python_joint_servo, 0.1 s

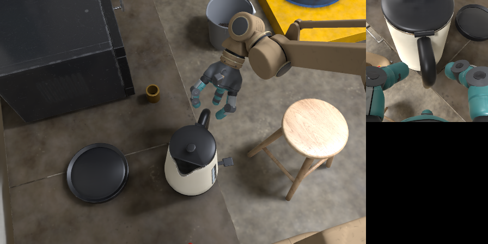R joints -16 60 135 45 109 8, 548 304 1045, -49 55 -67, 87 38 -32, 85, tips 0 -38 120, 33 19 120, -72 41 119. Torso joints 251. Camera 139 506 1890, 41 -13 -90, -29 -96 0
arm.servo_j([-0.287, 1.040, 2.359, 0.779, 1.894, 0.145])
arm.gripper.move(0.085)
arm.move_thumb(0.000, -0.038, 0.120)
arm.move_index(0.033, 0.019, 0.120)
arm.move_middle(-0.072, 0.041, 0.119)
torso.move(0.251)

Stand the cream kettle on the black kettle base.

arm.servo_j([-0.287, 1.040, 2.358, 0.777, 1.894, 0.145])
arm.gripper.move(0.086)
